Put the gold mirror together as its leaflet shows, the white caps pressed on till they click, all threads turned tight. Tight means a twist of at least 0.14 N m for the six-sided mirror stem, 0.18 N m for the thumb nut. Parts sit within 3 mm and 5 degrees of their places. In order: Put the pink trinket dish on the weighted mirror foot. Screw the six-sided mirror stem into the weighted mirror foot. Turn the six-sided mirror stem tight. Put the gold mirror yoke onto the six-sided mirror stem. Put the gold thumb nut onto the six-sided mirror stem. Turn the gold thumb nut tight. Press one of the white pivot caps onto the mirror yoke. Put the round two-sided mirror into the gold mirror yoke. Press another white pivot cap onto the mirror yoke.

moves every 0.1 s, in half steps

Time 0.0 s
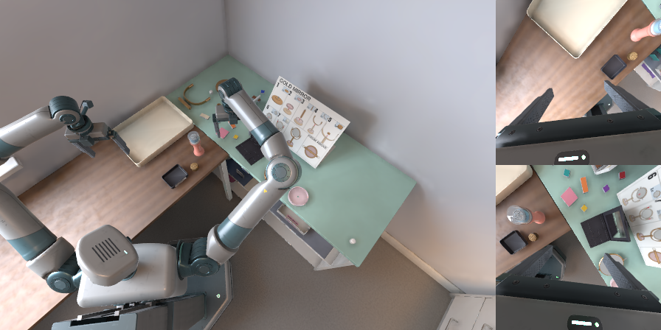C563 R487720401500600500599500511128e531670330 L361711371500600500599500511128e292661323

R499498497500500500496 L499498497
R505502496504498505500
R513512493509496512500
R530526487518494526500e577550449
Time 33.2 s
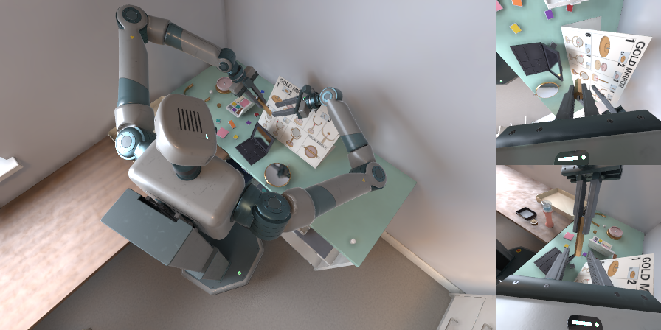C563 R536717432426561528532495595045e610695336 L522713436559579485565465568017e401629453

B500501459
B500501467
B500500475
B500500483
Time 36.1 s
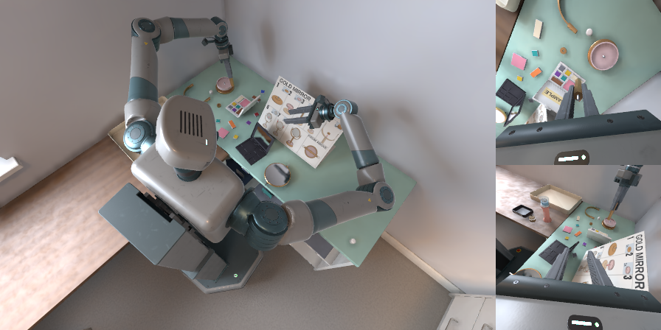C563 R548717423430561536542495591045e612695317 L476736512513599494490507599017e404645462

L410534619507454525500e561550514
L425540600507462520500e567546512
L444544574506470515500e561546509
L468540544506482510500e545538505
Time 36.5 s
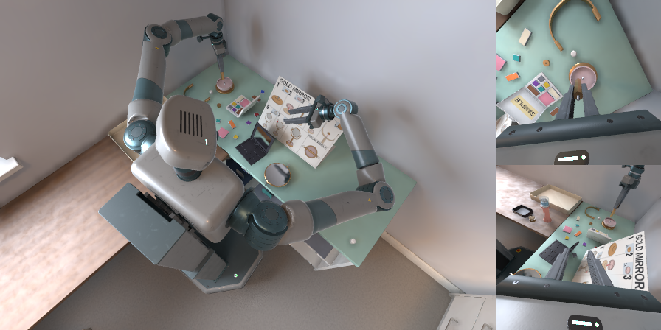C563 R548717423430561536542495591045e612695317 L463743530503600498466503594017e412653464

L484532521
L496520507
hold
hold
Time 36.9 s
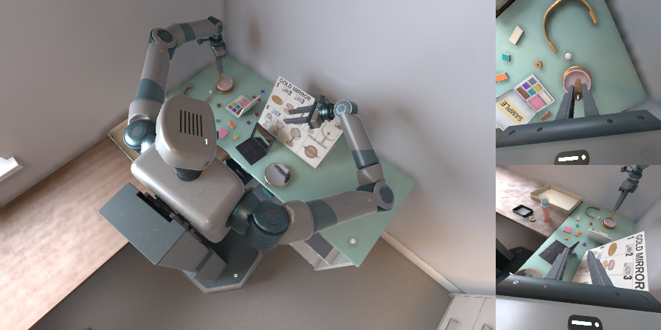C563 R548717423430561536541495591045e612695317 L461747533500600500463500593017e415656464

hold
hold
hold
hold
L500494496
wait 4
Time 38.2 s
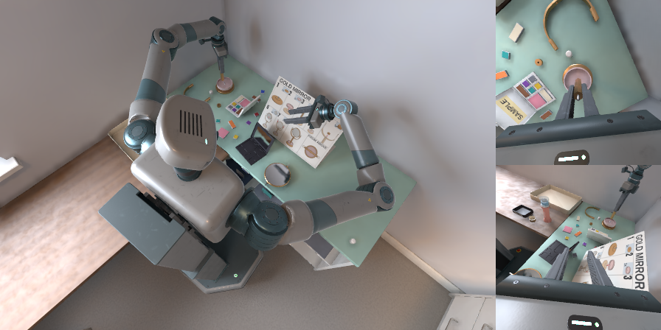C563 R548717423430561536541495591045e612695317 L464747533500600500463500593017e417656464

hold
hold
hold
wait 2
L501500498
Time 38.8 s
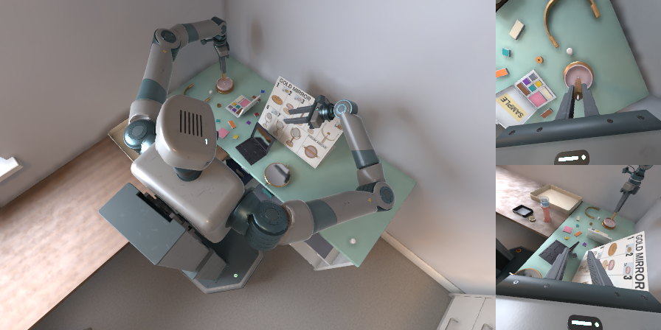C563 R548717423430561536541495591045e612695317 L465747532500600500463500593017e418656464

L501504498
L501508498
L499508497
L499508497
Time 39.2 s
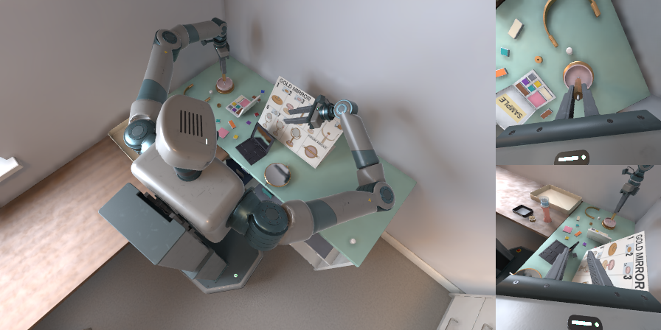C563 R548717423430561536542495591045e612695317 L466749533500600500463500593017e419657464

L499508497
L500510496
L500510496
L500510496
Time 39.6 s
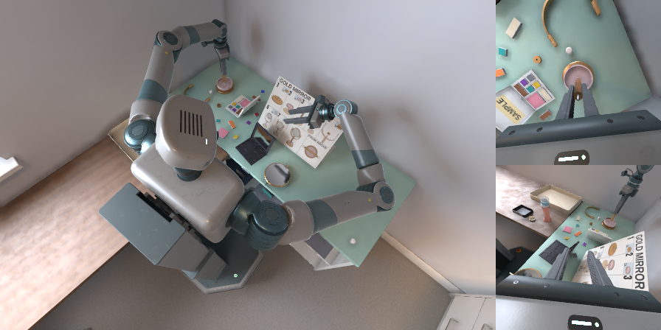C563 R548717423430561536541495591045e612695317 L466751533500600500463500593017e419659464

L499508497
L499508497
L497508496
L498510495
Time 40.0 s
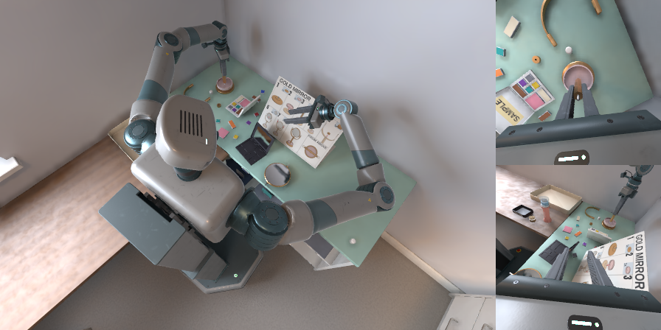C563 R548717423430561536541495591045e612695317 L466752533500600500463500593017e420660464

L498514495
L497518496
L499498497
hold
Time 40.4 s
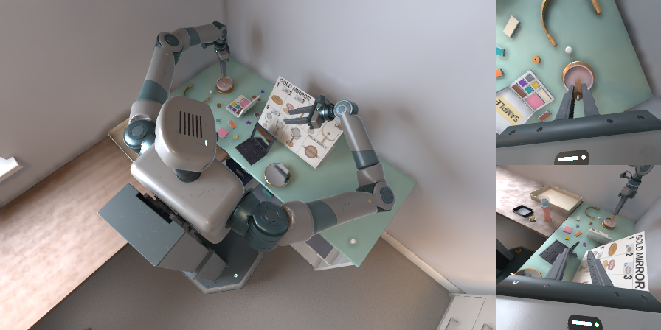C563 R548716423430561536542494591045e612695317 L466752533500600500463500593017e420660464

hold
hold
hold
hold
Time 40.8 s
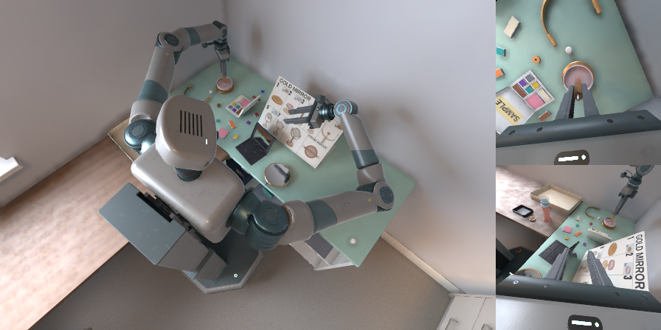C563 R548717423430561536541495591045e612695317 L466752533500600500463500593017e420660464

L500500496
L500502496
L500504496
hold
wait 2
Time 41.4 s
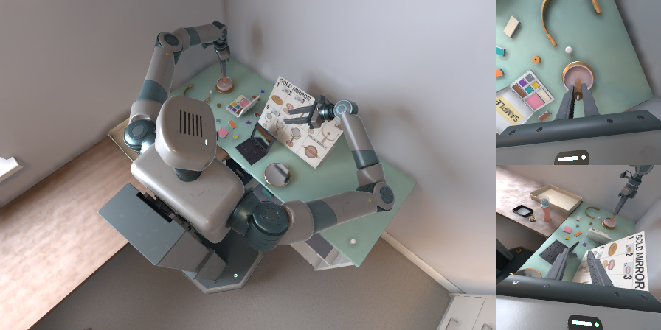C563 R548717423430561536541495591045e612695317 L466752533500600500463500593017e420660464

hold
L499504497
hold
L500506496
L503504495
L501504494
L498504495
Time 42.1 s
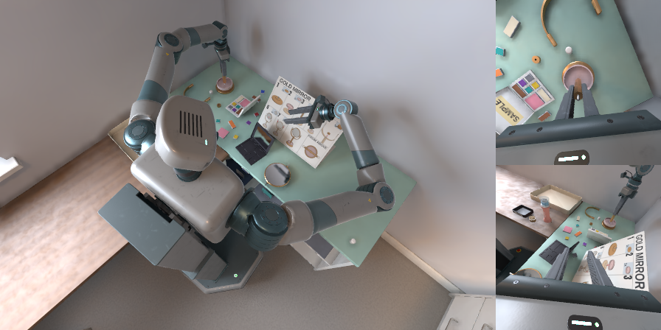C563 R548717423430561536541495591045e612695317 L466752533500600500463499593017e420660464

L497504494
hold
L497504496
L497504498
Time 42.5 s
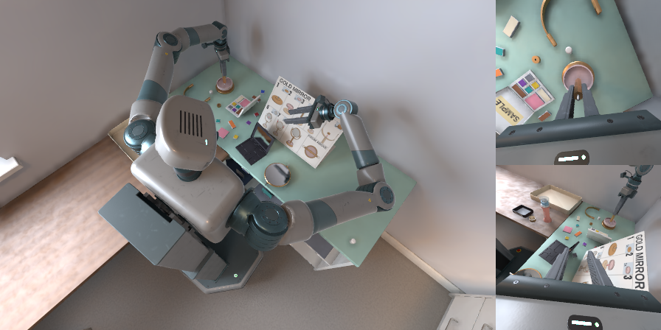C563 R548717423430561536541495591045e612695317 L466752532500600501463499593017e419660464

hold
hold
L498506499
hold
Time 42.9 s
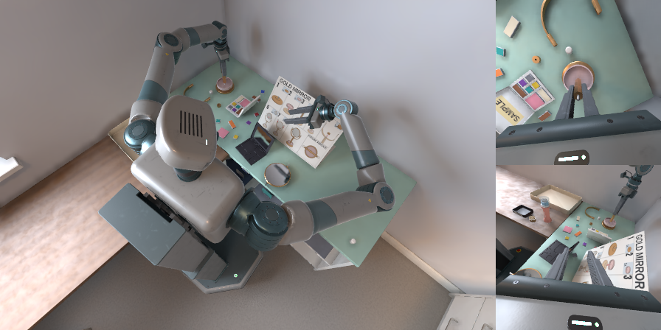C563 R548716423430561536542494591045e612695317 L466752533500600500463500593017e420660464

L500504500
hold
L503504499
L504504497
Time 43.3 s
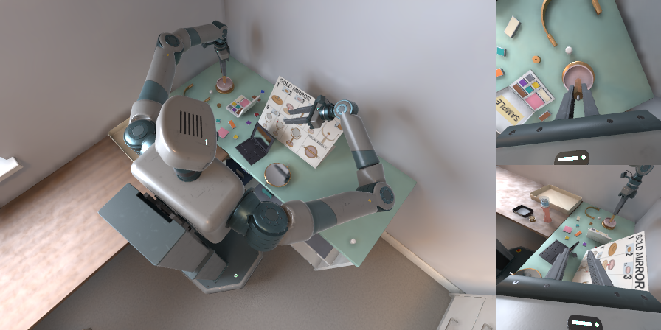C563 R548717423430561536542495591045e612695317 L466752533500600499463501593017e421661464

hold
L503504495
L503504495501502498500
L504504493
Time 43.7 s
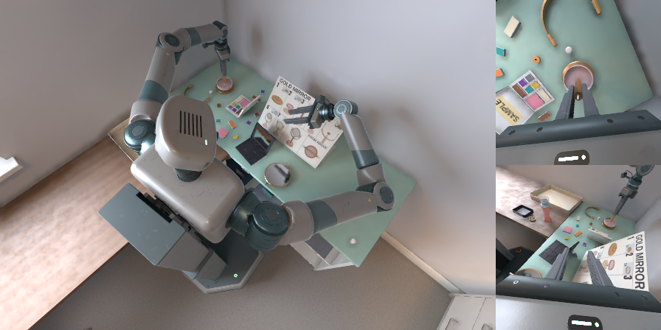C563 R548716423430561536541495591045e612695317 L466752533499600500463500593017e420660464

L502504492
hold
L500504491
L498504492
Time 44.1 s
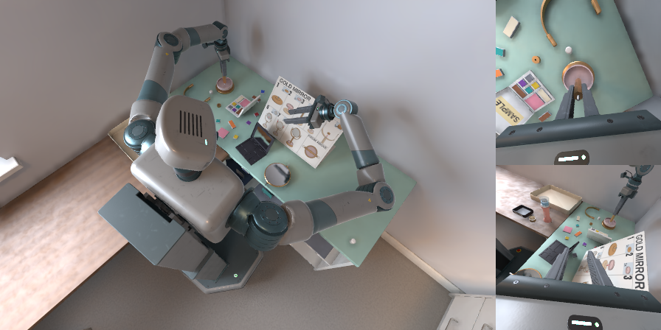C563 R548717423430561536541495591045e612695317 L466752532499600501463499593017e420660464

hold
L495504493
L494504494
L491504495
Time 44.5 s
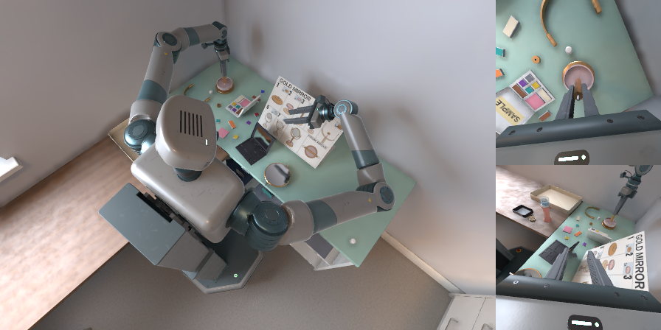C563 R548717423430561536542495591045e612695317 L466752532501600501464499593017e418660464

hold
L492504498
L493504501
L499500497
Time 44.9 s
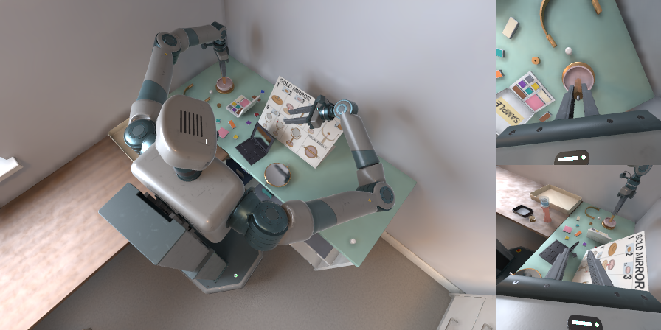C563 R548717423430561536542495591045e612695317 L465753532501600500464500593017e418660464

L500500496
L500502496503500499500
L500504496
L500504496500500496500
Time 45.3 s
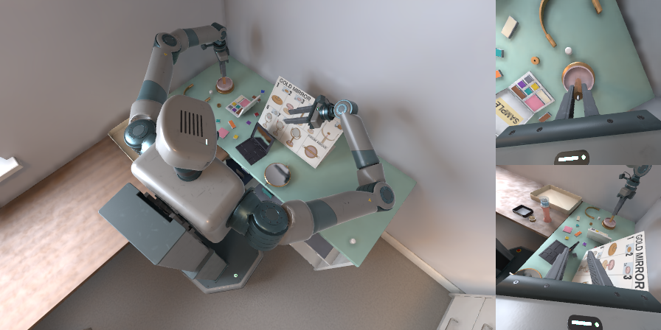C563 R548716423430561536541495591045e612695317 L465754532501600501463500593017e417661464

L502504497
L502506497
hold
L498508495
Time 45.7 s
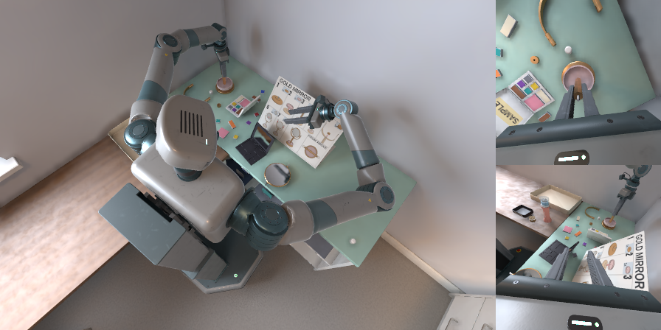C563 R548717423430561536542495591045e612695317 L466754532501600500464500593018e418661464

L497508496500500500500
hold
L497508496498500503500
hold
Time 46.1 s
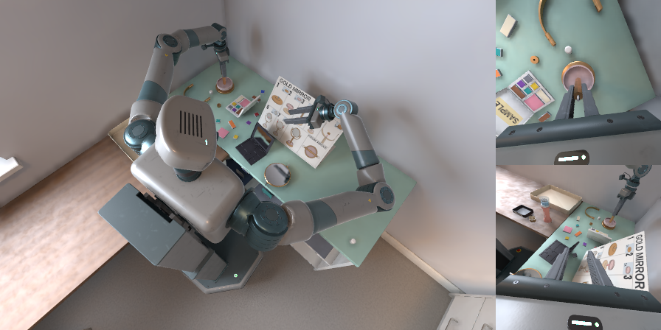C563 R548716423430561536541494591045e612695317 L466754532501600500464500593017e419662464

L497506496
hold
L499498497500500500500
hold
hold
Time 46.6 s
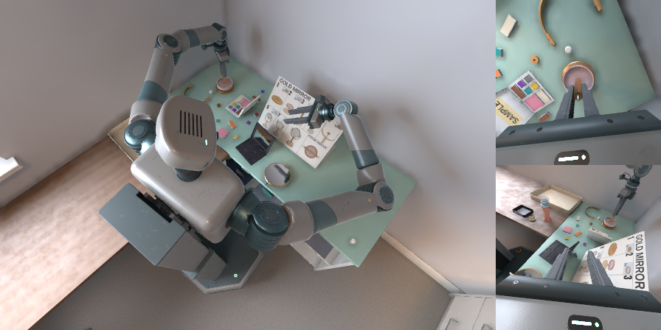C563 R548717423429561536541495591045e612695317 L466754532501600500464500593017e419662464

hold
hold
Re498502503 L501500498500546500500e504532500
Re498502503 L501500498500590500500e498550499
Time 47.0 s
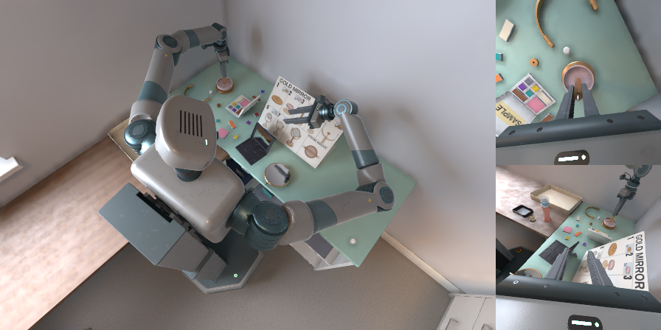C563 R548716423430561536542494591045e612695317 L466754532501600500475500597017e418662464

L500500500500624500500
L500500500500636500500
L501500498500642500500
L501500498500644500500
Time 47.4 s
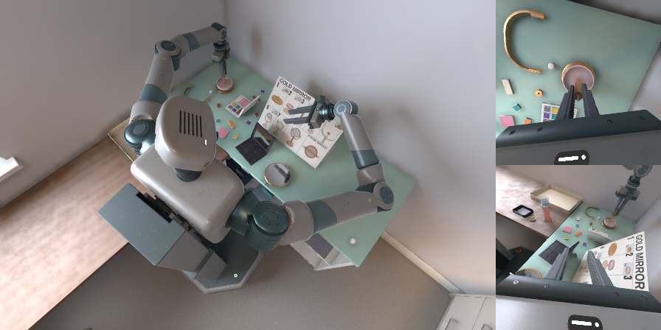C563 R548716423430561536541494591045e612695317 L466754532501600499549500587017e417668464

L501500498500646500500e522514501
L501500498500648500500
L503500499500648500500
L503500499500650500500e522506498
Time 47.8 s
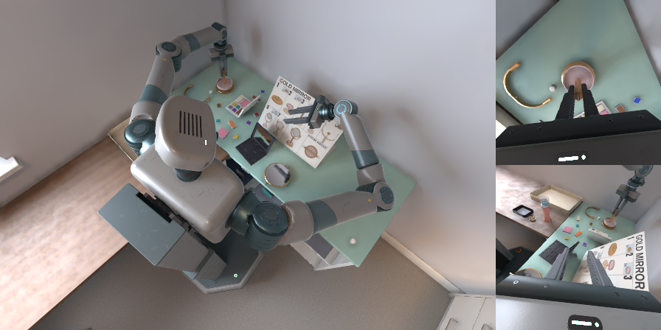C563 R548716423430561536541494591045e612695317 L465754532500600498597500523017e418670464

L503500499500650500500
L503500499501652498500
L504500500501652498500
L504500500501652498500e510506499
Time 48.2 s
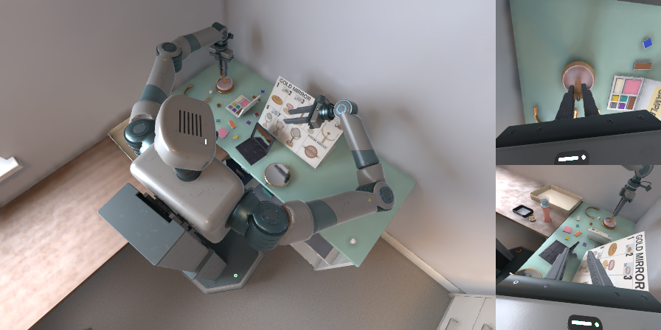C563 R548716423430561536541494591045e612694317 L465755532499600498581500441017e418670464

L505500498501650498500
L505500498501650498500
L505500498501650498500
L506500497501652498500e503502499
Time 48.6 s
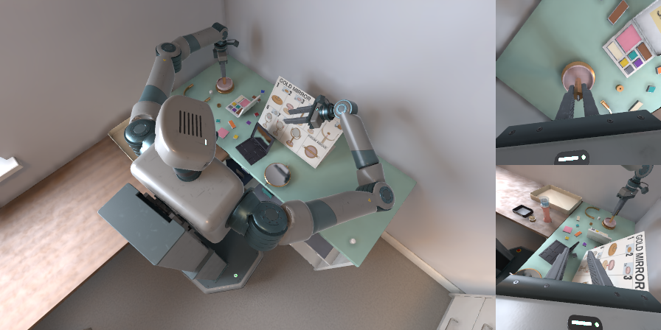C563 R548717423430561536541495591045e612695318 L465755533498600500510500400017e418671464

L506500497501652498500
L506500497500652500500
L506500497500652500500
L505500496501652498500e500506500
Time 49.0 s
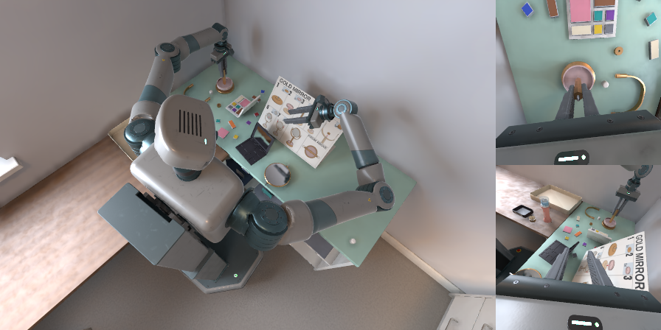C563 R548716423430561536541495591045e612695317 L465755533498600501431500428017e417671464

L505500496501650498500
L506500494500650500500
L506500494500652500500
L504500493500626500500e508506502
